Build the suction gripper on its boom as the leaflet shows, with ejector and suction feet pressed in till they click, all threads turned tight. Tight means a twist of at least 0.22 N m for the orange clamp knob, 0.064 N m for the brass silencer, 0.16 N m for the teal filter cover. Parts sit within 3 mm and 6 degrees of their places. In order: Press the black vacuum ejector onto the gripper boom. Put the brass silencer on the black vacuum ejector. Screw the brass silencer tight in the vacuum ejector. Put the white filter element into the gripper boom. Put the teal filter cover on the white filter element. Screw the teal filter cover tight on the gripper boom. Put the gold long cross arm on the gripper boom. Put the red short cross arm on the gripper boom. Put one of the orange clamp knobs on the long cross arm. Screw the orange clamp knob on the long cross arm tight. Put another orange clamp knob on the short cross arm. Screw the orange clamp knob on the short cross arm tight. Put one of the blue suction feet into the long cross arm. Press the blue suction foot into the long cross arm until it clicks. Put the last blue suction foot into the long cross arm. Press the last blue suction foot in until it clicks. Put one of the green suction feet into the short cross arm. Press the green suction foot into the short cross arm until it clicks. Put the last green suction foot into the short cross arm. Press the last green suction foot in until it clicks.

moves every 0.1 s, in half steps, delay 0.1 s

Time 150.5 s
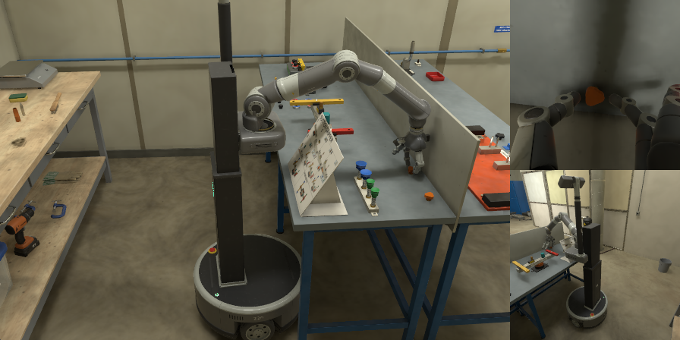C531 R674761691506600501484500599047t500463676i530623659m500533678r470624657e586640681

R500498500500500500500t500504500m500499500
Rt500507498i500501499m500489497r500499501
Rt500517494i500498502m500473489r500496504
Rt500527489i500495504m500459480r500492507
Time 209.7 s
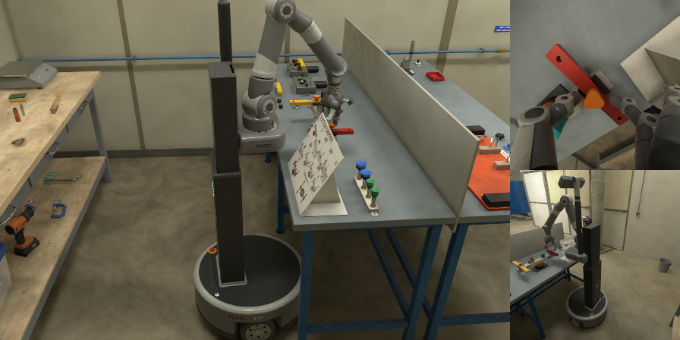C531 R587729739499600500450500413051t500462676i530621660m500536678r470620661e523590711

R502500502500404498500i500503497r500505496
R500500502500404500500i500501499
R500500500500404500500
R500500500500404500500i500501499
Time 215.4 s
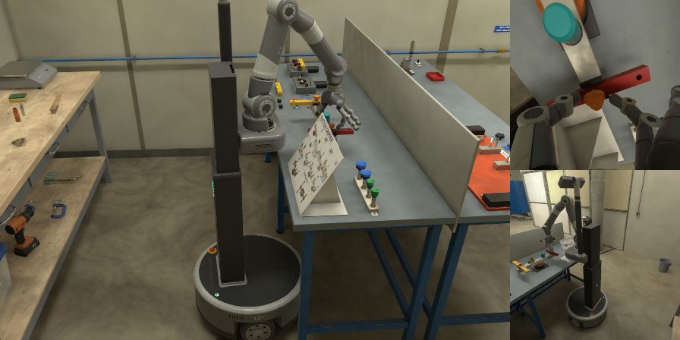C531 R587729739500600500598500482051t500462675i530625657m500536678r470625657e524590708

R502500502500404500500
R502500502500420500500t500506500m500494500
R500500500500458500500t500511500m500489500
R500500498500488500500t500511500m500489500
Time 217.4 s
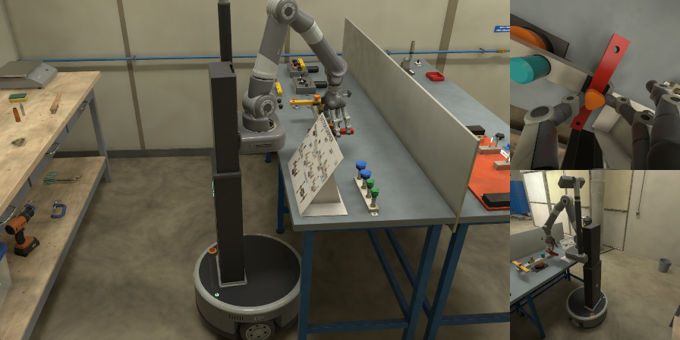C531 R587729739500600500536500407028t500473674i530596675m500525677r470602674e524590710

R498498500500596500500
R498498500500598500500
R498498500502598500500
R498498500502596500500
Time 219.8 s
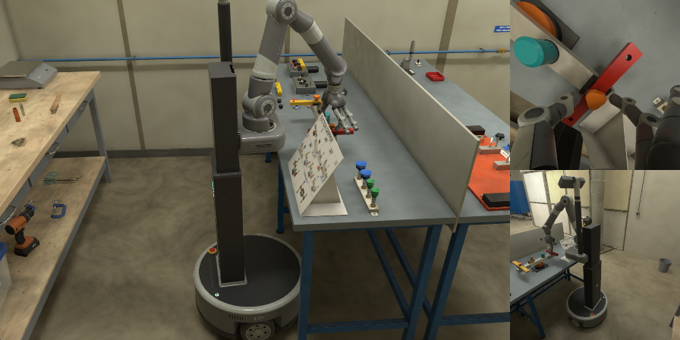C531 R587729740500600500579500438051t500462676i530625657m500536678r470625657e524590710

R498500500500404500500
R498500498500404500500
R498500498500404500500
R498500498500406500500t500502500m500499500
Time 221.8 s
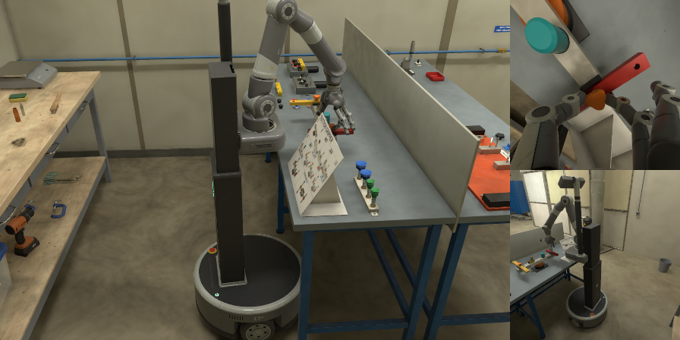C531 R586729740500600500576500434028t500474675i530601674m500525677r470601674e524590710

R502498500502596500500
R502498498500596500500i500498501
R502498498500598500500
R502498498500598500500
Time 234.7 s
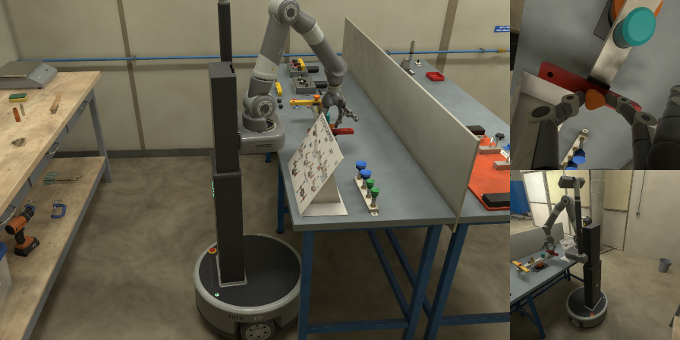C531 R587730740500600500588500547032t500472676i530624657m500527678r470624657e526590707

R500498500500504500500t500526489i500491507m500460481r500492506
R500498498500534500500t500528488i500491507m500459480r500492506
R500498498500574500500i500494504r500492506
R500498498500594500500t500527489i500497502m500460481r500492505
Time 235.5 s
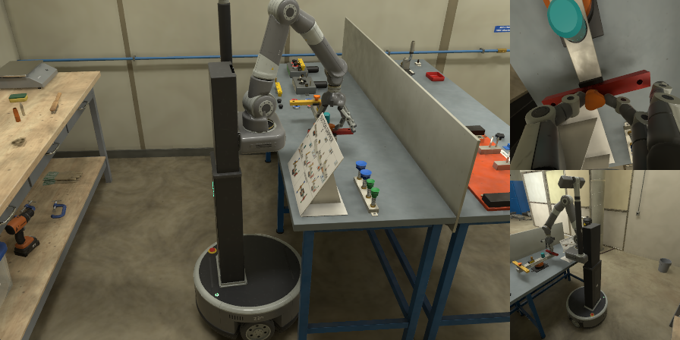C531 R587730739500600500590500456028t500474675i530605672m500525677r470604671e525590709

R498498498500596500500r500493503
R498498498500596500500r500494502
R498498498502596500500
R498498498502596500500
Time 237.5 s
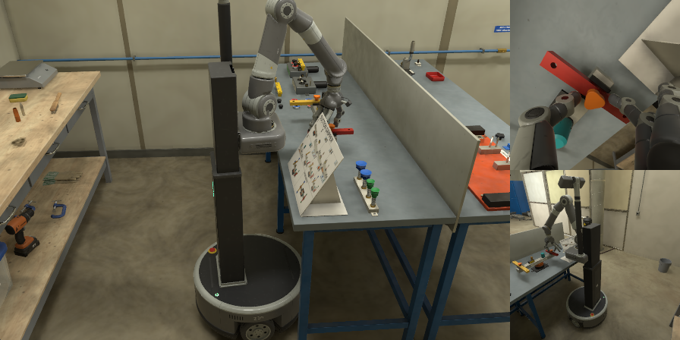C531 R586730739500600500437500423050t500462676i530615665m500535678r470613665e523590712

R502500502500402500500i500508493r500506495
R500500500500402500500r500506495
R500498500500402500500
R500498498500402500500i500503497r500503498
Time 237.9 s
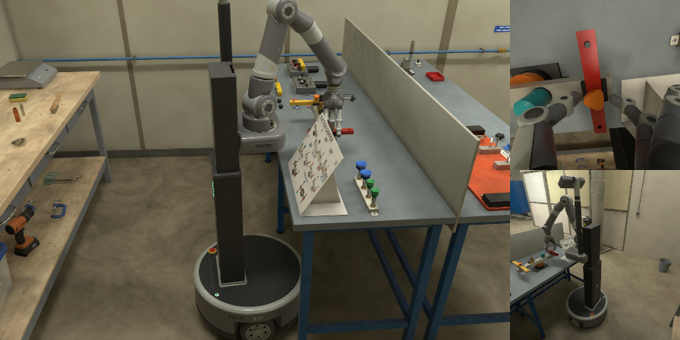C531 R587730740500600500508500400051t500462676i530620661m500536678r470622658e524590711

R500500498500402500500i500503497
R502500498500402500500i500503497
R502500498500408500500t500504500i500505495m500497500
R502500500500444500500t500512500m500489500
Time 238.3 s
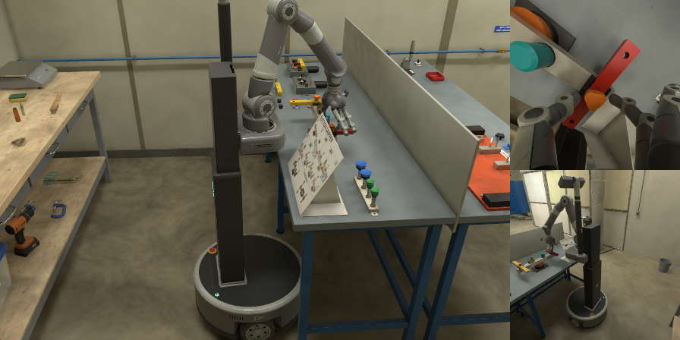C531 R587730739500600500574500433050t500462676i530618662m500536678r470625657e525590709

R500500500
Rt500511500m500490500
Rt500506498i500505496m500491497r500498502
Rt500515494i500502499m500475490r500493506
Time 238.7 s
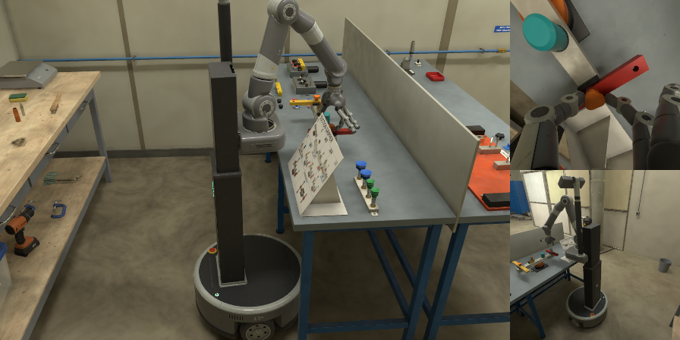C531 R587730739500600500584500446032t500472676i530619662m500527678r470624657e525590709

Rt500525489i500497502m500461481r500493506
R500498500500506502500i500492506r500492506
R498498498500540500500t500527489i500492506m500459480r500492506
R498498498500578500500i500492506r500492506
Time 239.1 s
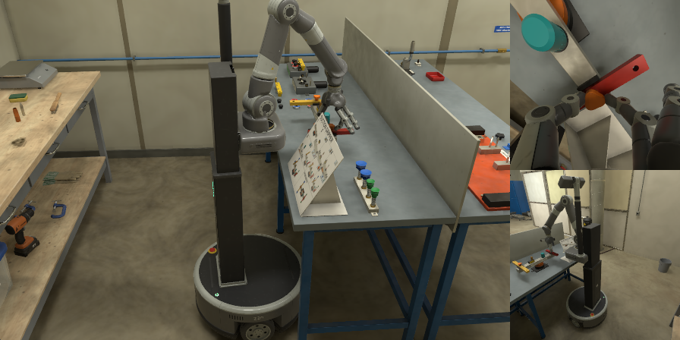C531 R587730739500600500580500440028t500473675i530615665m500525677r470616664e525590709

R498498498500596500500i500492505r500492505
R498498500500598500500i500492505m500460481r500492505
R498498500500596500500i500493504r500492505
R498498500500596500500t500526489i500493504m500461481r500492505
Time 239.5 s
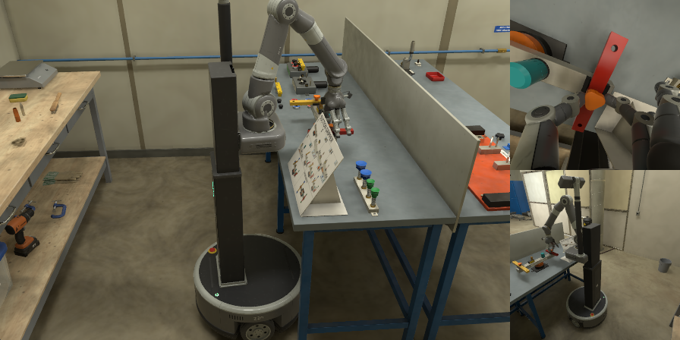C531 R587730739500600500530500405028t500473675i530607670m500525677r470607670e524590710

R498498500500590500500
R500498498500576498500i500495502
R502498498500556498500
R507498497500528500500t500525490i500497501m500465483
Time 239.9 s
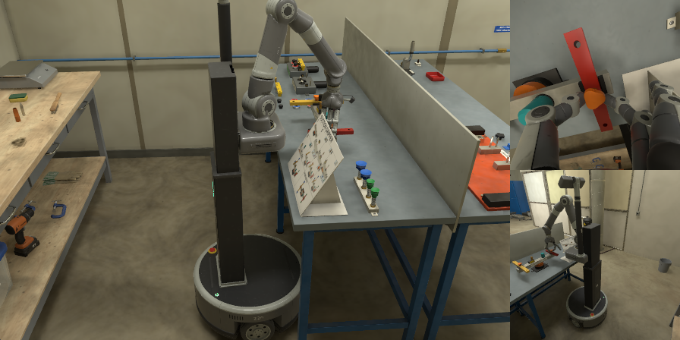C531 R585730740500600500462500408025t500474675i530599675m500522676r470600675e523590712

Rt500524490i500496501m500468485
R509498494t500522491m500470486
Rt500521492i500498501m500471488
R502500498500500500500m500472488
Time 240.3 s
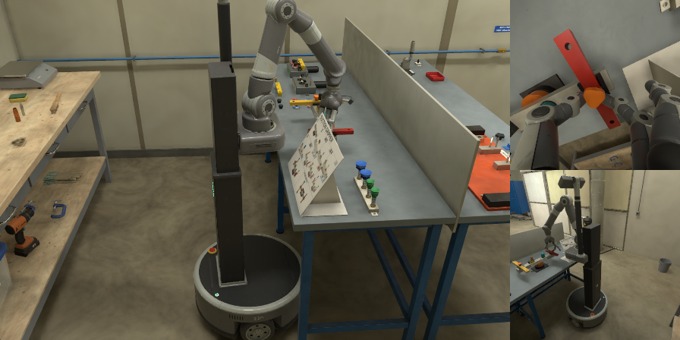C531 R585730740499600500455499411024t500474675i530594676m500521676r470599675e523590712

hold
hold
R503500496
R500500500
hold
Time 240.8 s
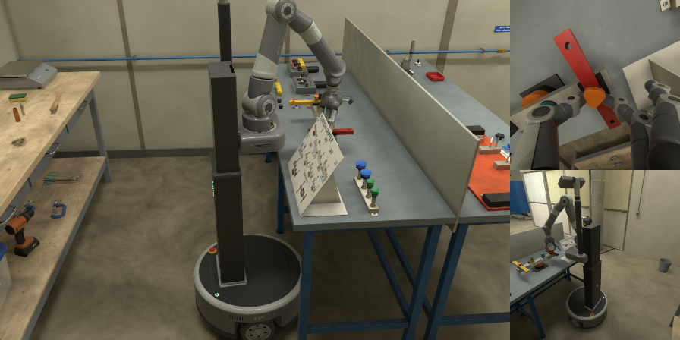C531 R585730740499600500455499411023t500475675i530594676m500521676r470599675e523590712

hold
hold
R507498495t500516494m500478491
R510498492500500498500t500505499m500492498
R510498492t500499500m500501500
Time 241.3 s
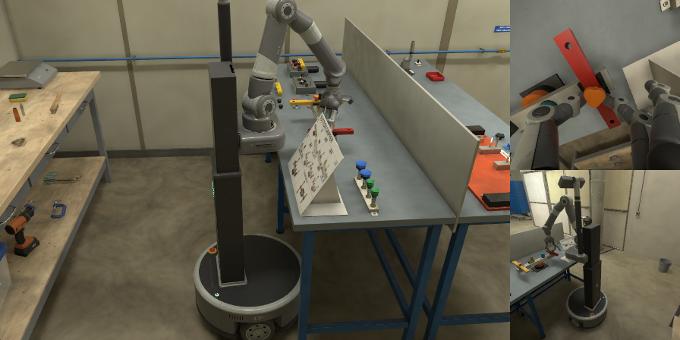C531 R585730740499600500455499411024t500474675i530594676m500521677r470599675e523590712

R510498492t500498500m500502500
Rt500498500m500503500
R507496495t500498500m500503500
R507476497t500491499i500514492m500510500r500512493
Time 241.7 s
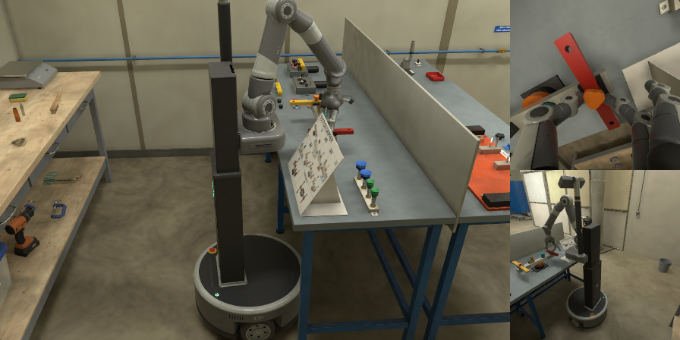C531 R586730739500600500455500411033t500469676i530594676m500526677r470599675e523590711

R514458501t500490500i500520489m500512501r500515491
R539462511i500520488m500509501r500514491
R566472515t500497500i500517488r500509493
R578466496500504500500i500511491m500501500r500506495
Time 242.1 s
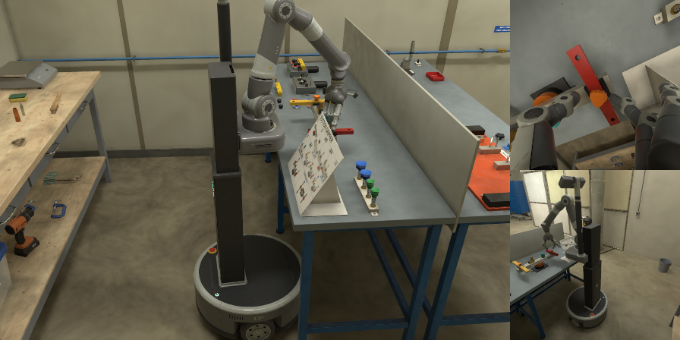C531 R592722740500600500455500411052t500461676i530614665m500536678r470614666e522590710

R575448469500506500500t500501500i500508494r500505496
R568434450502508500500r500507495
R570432444502508500500r500505496
R569438438500510500500r500505496
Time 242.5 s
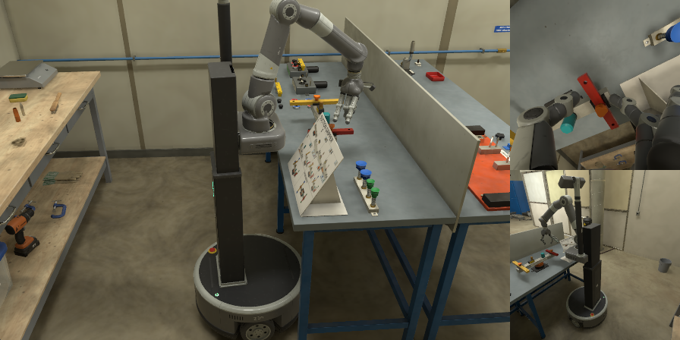C531 R609710733500600500451500413052t500461676i530625657m500536678r470619662e527591711

R565448427498512500500t500497500m500503500r500505496
R552472410500512500500
R535500399500512500500r500503497
R515530397500512500500
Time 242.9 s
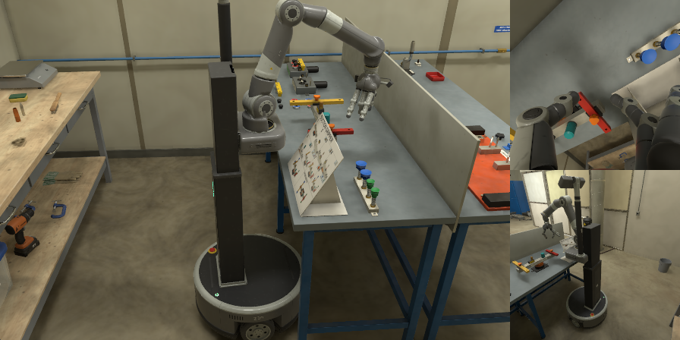C531 R622702713499600500442500418056t500459676i530624657m500539678r470624658e533592708

R500548400500512498500
R490560404498510498500
R485564406498510500500
R485566408498510500500
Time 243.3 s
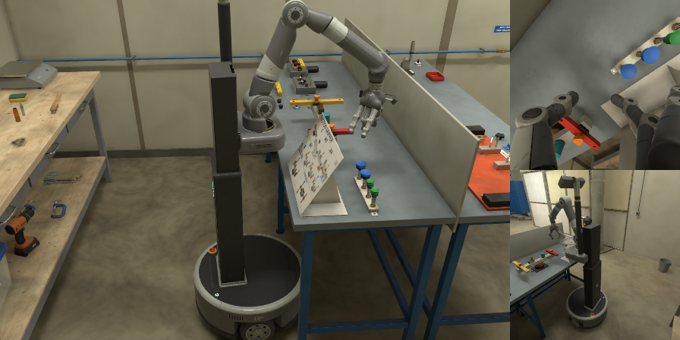C531 R621713694500600500437500422057t500459676i530624657m500539678r470625657e536593705

R483566409500510500500
R470566423500508500500
R457566439498506498500
R460554466
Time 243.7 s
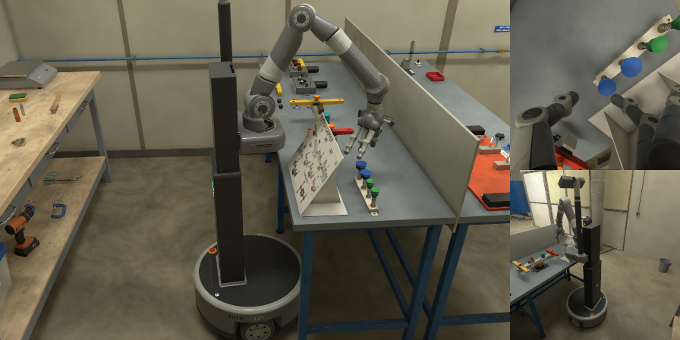C531 R615730674499600501431500427057t500459676i530624657m500539678r470625657e544597700

R472540489
R486522497
hold
hold
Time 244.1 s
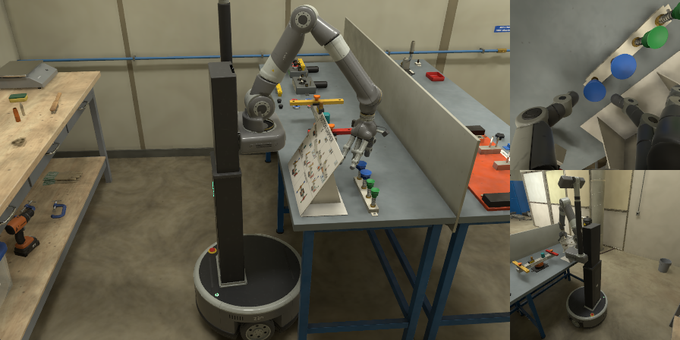C531 R611735672500600500431500427057t500459676i530624657m500539678r470625657e545597699

hold
R500524502
R500548502
R502552502
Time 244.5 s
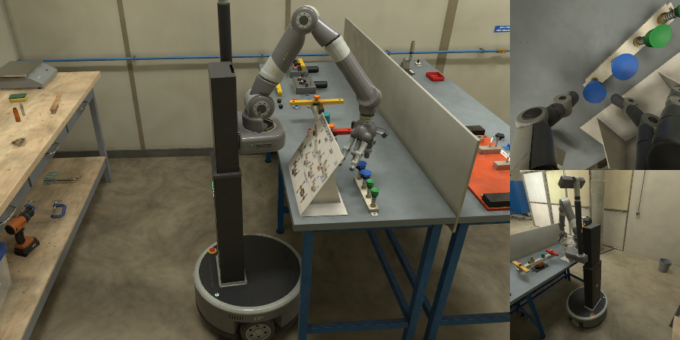C531 R611739672500600500431500427057t500459676i530624657m500539678r470625657e547598700

R502542500t500504500m500496500
R498524500t500512500m500488500
R498508500
Rt500507500m500493500
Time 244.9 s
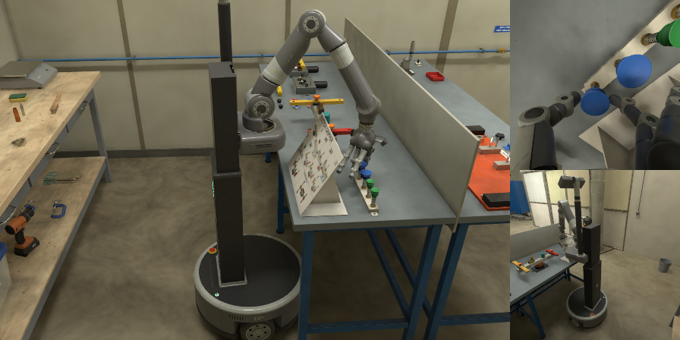C531 R611746672500600500431500427044t500465676i530624657m500532678r470625657e553602699

Rt500505499i500499501m500492498r500498502
Rt500512496i500496503m500478492r500493506
Rt500521492i500492506m500466486r500493506
Rt500522492i500493506m500466486r500492506
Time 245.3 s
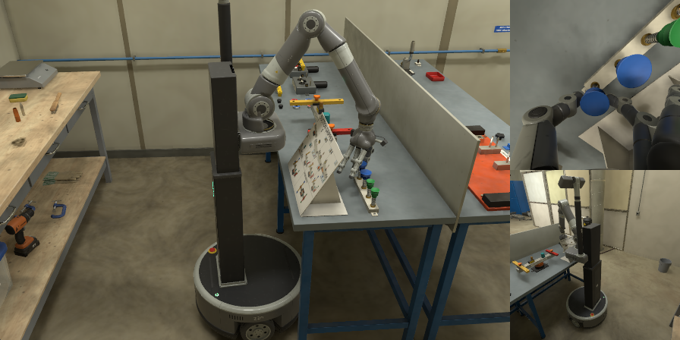C531 R611746672500600500431500427036t500469675i530620661m500528677r470619661e553602699

Rt500523492i500492506m500465486r500492506
R500496500i500492506r500492506
R500476500i500492506r500492505
R499456504i500492505r500492505
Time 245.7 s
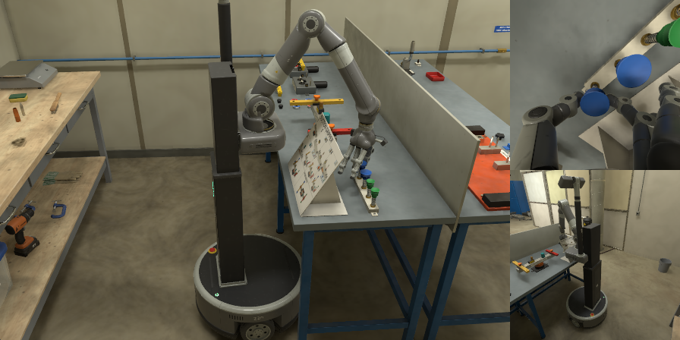C531 R611746672500600500431500427035t500470675i530612667m500528677r470611667e553602699

R504448521500498500500i500493504r500492505
R510452545500496502500i500497502r500492505
R518464577500494502500i500495502r500493504
R523474604500490500500
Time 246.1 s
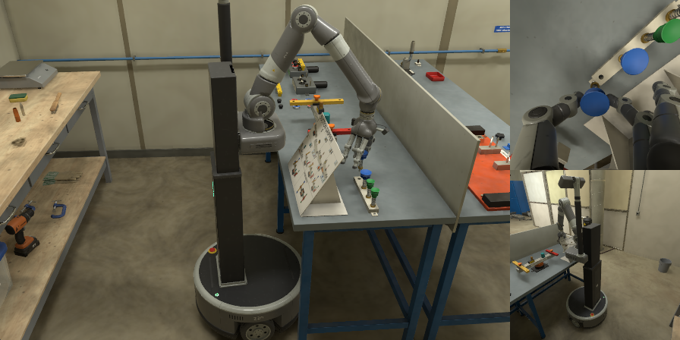C531 R612735679500600500433500426035t500470675i530606672m500528677r470602673e546597702

R525478617500488500500
R525478617500490502500i500495502r500498501
R525480615500490502500i500494503
R525480615500490500500
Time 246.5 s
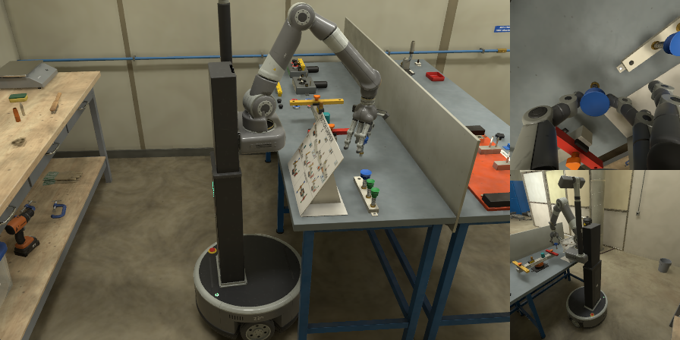C531 R618730705499600499439499421035t500470675i530598674m500528677r470598675e543597710

R523478614500490500500
R523478616502490500500
R523480616502488500500
R521480616500488500500
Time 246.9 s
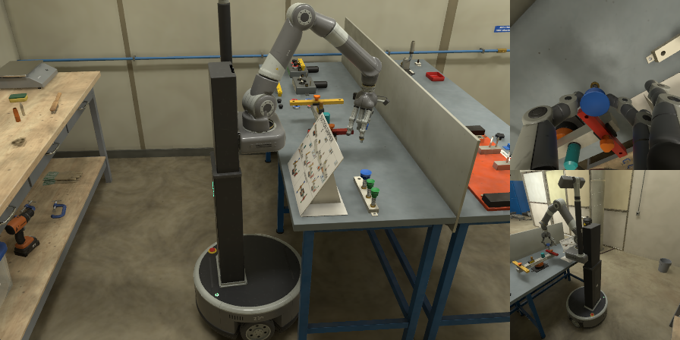C531 R623725731499600499445499416035t500470675i530594677m500528677r470598675e543599719

R517480617500490500500e512518535
R513480616500490500500
R509480616500488500500
R502482618502486500500
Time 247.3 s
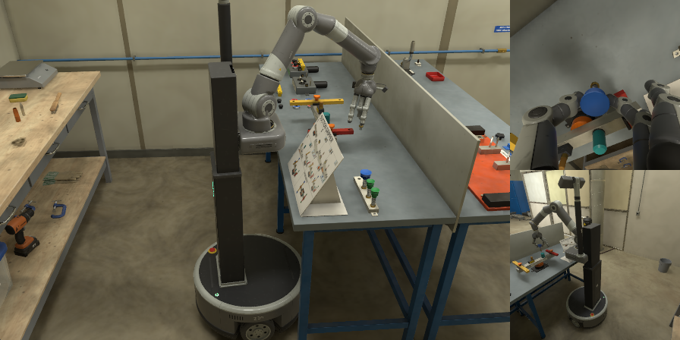C531 R627720760499600498454498411035t500470675i530594677m500528677r470598675e546604730

R496484619502488498500
R492484617500488498500
R486484617500486500500
R482484619500486500500
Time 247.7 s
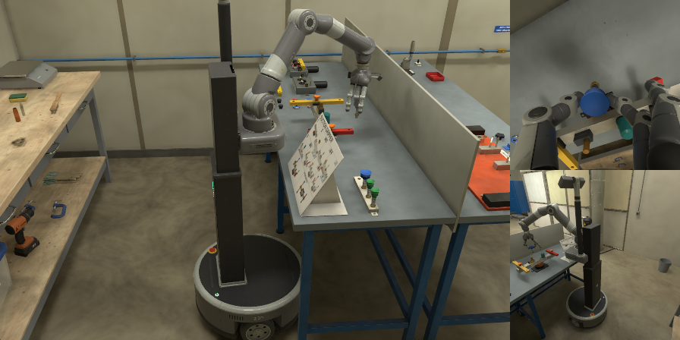C531 R625717786499600498463497407035t500470675i530594677m500528677r470598675e547610740

R478486616500486500500
R474488615502486500500
R472488615502486500500
R470488614502486498500
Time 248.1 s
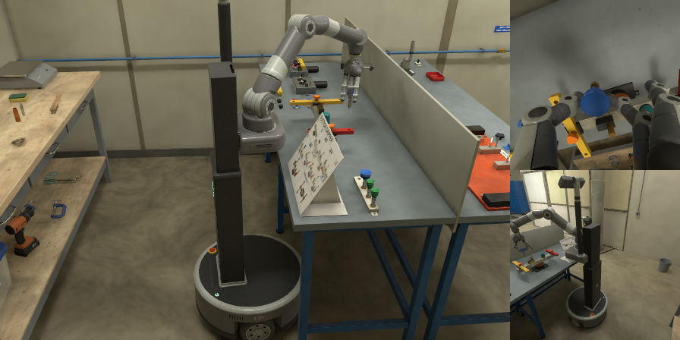C531 R620714809499600497472497404035t500470675i530594677m500528677r470598675e548616749

R471488613500486498500
R472490605500488500500
R482502576502490500500
R490512545
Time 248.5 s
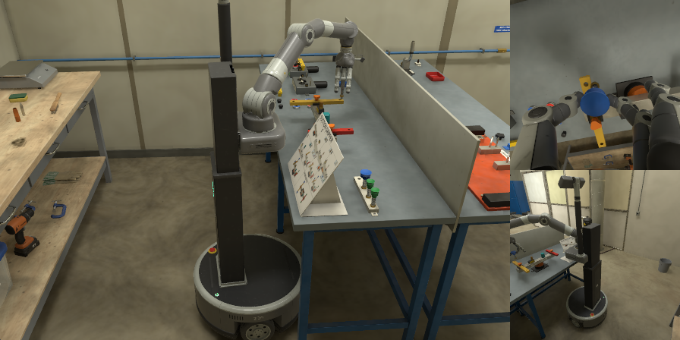C531 R614712834499600497482497402035t500470675i530594677m500528677r470598676e549631763

R497508518
R499502504
hold
hold
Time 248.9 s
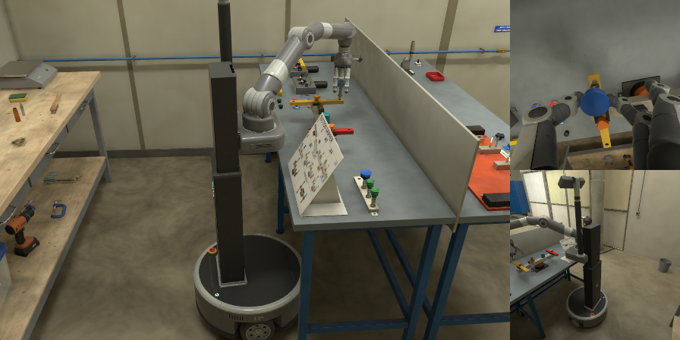C531 R613714837499600498482497402035t500470675i530594677m500528677r470598676e549633764

hold
R500498500500498500500
R500500498
R500502498502500498500
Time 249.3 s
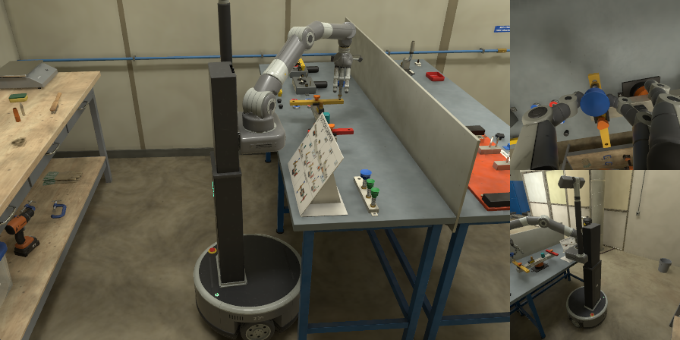C531 R613714836499600498483498401035t500470675i530594677m500528677r470598676e549633764

R500504498
R500504498502502498500
R500504498
R498506498502500500500
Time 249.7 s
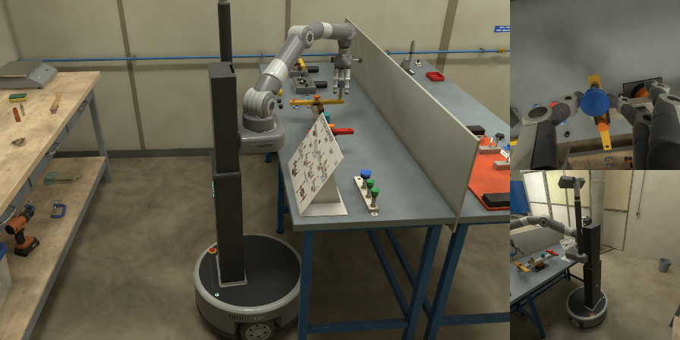C531 R613715836500600499482499402035t500470675i530594677m500528677r470598676e548632764

R500508500
R502510500
R500510500
R498508498
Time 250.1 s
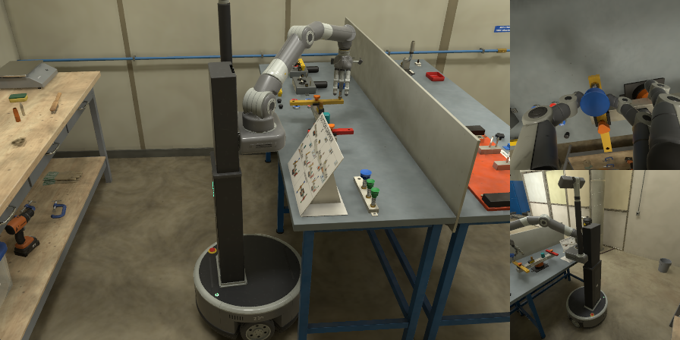C531 R613717836500600500482500402035t500470675i530594677m500528677r470598676e549631763

R500508498
R500510500
R500510500
R500508500
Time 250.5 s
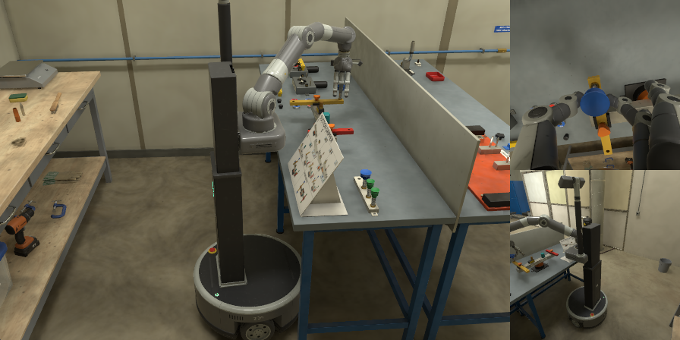C531 R613719836500600500483500402035t500470675i530594677m500528677r470598676e549632764

R500508500
R500500500
hold
hold
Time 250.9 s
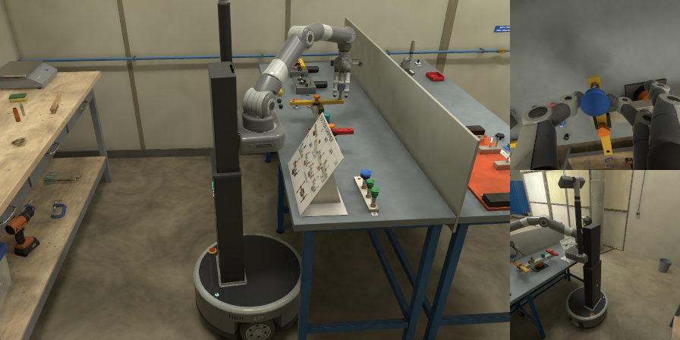C531 R613719836500600500483500402035t500470675i530594677m500528677r470598676e549632764

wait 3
Rt500522493m500467487r500499500
Rt500510497m500484495
Rt500499500m500500501r500501500
Rt500498500m500501500r500501500
Rt500497500m500502500
Rt500497500m500503500
Rt500492500i500510495m500509500r500509495
Ri500517491r500515491
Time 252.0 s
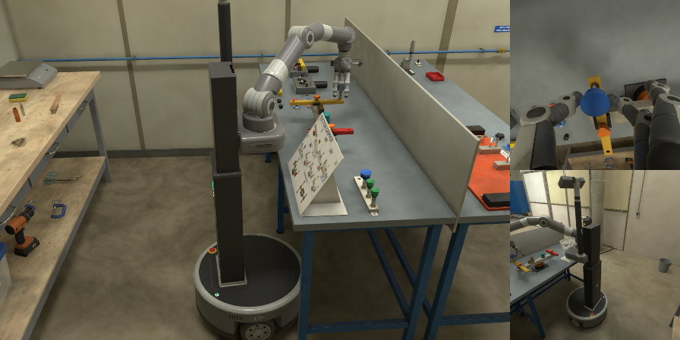C531 R613719836500600500482500402041t500466675i530594677m500531678r470598676e549632764

R500496498i500517490r500519487
R500480498t500497501i500516489r500517488
R500462500t500503501i500516488m500496500r500513489
R500458498t500511500m500488500r500508493
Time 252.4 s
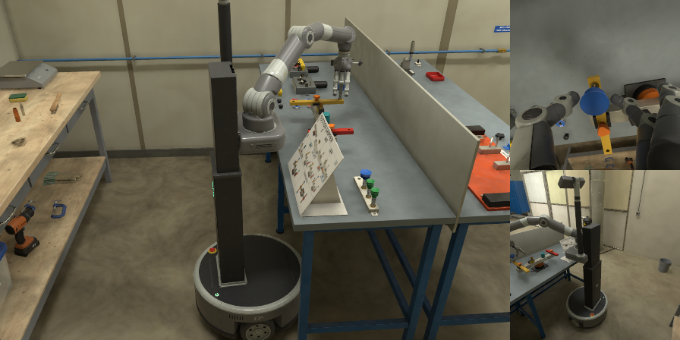C531 R614716836500600500482500402056t500459675i530615664m500539678r470619662e548631763

R499464496t500512500
R500478498t500512500m500488500
Rt500512500m500488500
Rt500512500m500489500
